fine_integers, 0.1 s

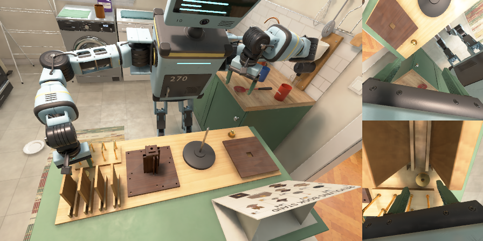R 450 -529 72, 0 0 -100, 26 -97 0, 64. L 329 157 353, -10 13 -99, -81 -59 0, 97. Base. Camera 880 -308 749, -66 27 -70, 25 96 13
44952,-52922,7200,31126,4097,37,6415,32897,15731,35335,-27311,13805,2238,9741,0,0,0

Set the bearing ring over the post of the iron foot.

44935,-52912,7264,31129,4083,40,6415,32955,15615,34860,-25848,15878,2474,6457,-3,2,0
